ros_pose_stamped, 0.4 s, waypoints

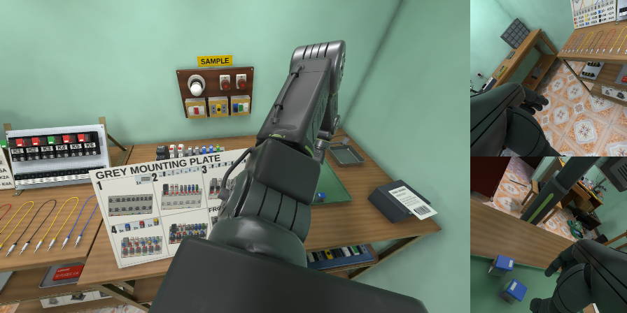R -82 -572 893, 2 0 -100, 18 98 0, 21, tips 13 16 104, 13 62 105, 6 37 63, -8 34 55, -18 32 50. L 506 257 1161, 0 0 -100, -100 0 0, 81, tips 13 10 103, 18 -89 104, 3 -90 105, -11 -90 102, -24 -88 86. Base. Head -75 43. Camera 72 -81 1406, 19 -71 -68, -97 -26 0
right_pose: {position: {x: -0.0819, y: -0.5719, z: 0.8929}, orientation: {x: 0.089, y: 0.996, z: 0.001, w: 0.009}}
right_gripper: {position: 0.0208}
right_thumb: {thumb_x: 0.0127, thumb_y: 0.0162, thumb_z: 0.1045}
right_index: {index_x: 0.0131, index_y: 0.0624, index_z: 0.1053}
right_middle: {middle_x: 0.0057, middle_y: 0.0369, middle_z: 0.0625}
right_ring: {ring_x: -0.0080, ring_y: 0.0342, ring_z: 0.0555}
right_little: {little_x: -0.0175, little_y: 0.0325, little_z: 0.0503}
left_pose: {position: {x: 0.5063, y: 0.2569, z: 1.1610}, orientation: {x: 0.707, y: -0.707, z: -0.001, w: 0.001}}
left_gripper: {position: 0.0806}
left_thumb: {thumb_x: 0.0126, thumb_y: 0.0104, thumb_z: 0.1033}
left_index: {index_x: 0.0177, index_y: -0.0890, index_z: 0.1043}
left_middle: {middle_x: 0.0034, middle_y: -0.0895, middle_z: 0.1052}
left_ring: {ring_x: -0.0105, ring_y: -0.0901, ring_z: 0.1021}
left_little: {little_x: -0.0237, little_y: -0.0879, little_z: 0.0857}
base: {forward: 0.0000, left: 0.0000, turn_left: 0.000}
head: {pan: -1.309, tilt: 0.751}

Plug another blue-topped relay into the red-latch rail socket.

right_pose: {position: {x: -0.0977, y: -0.5728, z: 0.8409}, orientation: {x: 0.066, y: 0.998, z: -0.001, w: 0.001}}
right_gripper: {position: 0.0214}
right_thumb: {thumb_x: 0.0133, thumb_y: 0.0164, thumb_z: 0.1045}
right_index: {index_x: 0.0131, index_y: 0.0629, index_z: 0.1053}
right_middle: {middle_x: 0.0057, middle_y: 0.0370, middle_z: 0.0621}
right_ring: {ring_x: -0.0081, ring_y: 0.0342, ring_z: 0.0556}
right_little: {little_x: -0.0178, little_y: 0.0325, little_z: 0.0499}
left_pose: {position: {x: 0.5065, y: 0.2568, z: 1.1609}, orientation: {x: 0.707, y: -0.707, z: 0.000, w: 0.001}}
base: {forward: -0.0001, left: 0.0000, turn_left: 0.000}
